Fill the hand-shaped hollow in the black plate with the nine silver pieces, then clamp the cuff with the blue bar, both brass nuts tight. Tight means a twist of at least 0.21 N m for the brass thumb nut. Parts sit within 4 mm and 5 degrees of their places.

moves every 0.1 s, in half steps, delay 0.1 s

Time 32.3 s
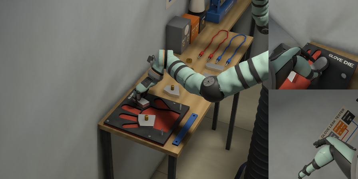C537 R570658652410483459458505591081t513490603i518589604m503589605e643731670 L498769584488598515574499567017t513482605i513442605m506462552e561717531

L503506499
hold
Lt501489498i500510498
Lt500496499i500503499
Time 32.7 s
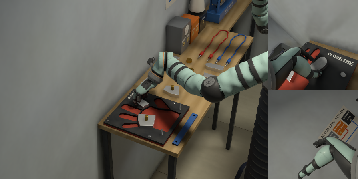C537 R570658652410483459458505591081t513490603i518589604m503589605e643731670 L498771584488598515574499567017t513482605i513442605m506462552e562717531

Lt500501500i500499500
Lt500501500i501499500
Lt500502500i501499500
Lt500502500i500498500
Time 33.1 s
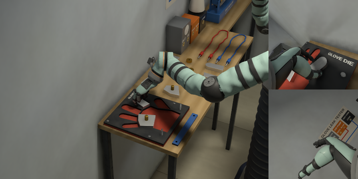C537 R570658652410483459458505591081t513490603i518589604m503589605e643731670 L498771584488598515574499567020t513484605i513440605m506462552e562717531

Lt500505500i500494500m500500502
Lt500507500i500492500m500501505
Lt500505500i500493500
Lm500500505
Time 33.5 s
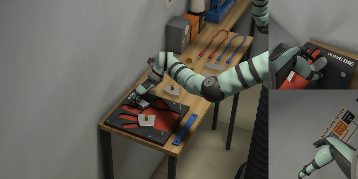C537 R570658652410483459458505591081t513490603i518589604m503589605e643731670 L498771584488598515574499567028t513489605i513434605m506463556e562717531

Lm500500505
hold
Lm500501503
hold
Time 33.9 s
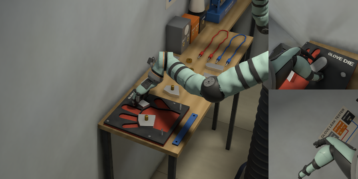C537 R570658652410483459458505591081t513490603i518589604m503589605e643731670 L498771584488598515574499567031t513491605i513431605m506463562e562717531

hold
L503476499t500501500i500498500
L506454501500502500500t500497500i500503500
L517438506496518498500t500495500i500505500
L530434511494536495500
